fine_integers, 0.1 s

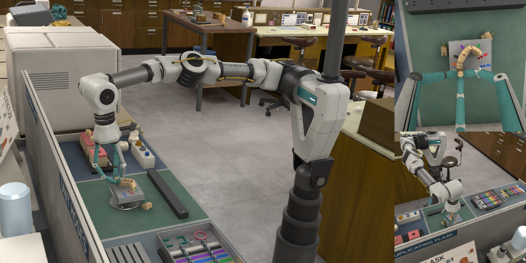R 709 -30 70, -13 0 -99, 45 89 -6, 4, tips 0 -12 198, 10 6 199, -1 1 198. Base. Camera 925 1221 784, -33 -86 -39, -94 33 8
70936,-2955,7030,-7095,-29300,491,413,0,-1230,19793,999,593,19879,-98,111,19780,0,0,0

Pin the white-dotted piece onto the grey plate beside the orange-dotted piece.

70931,-3243,6012,-7742,-29314,-168,577,0,206,19240,-901,-907,18978,1149,-778,19178,-5,-4,0
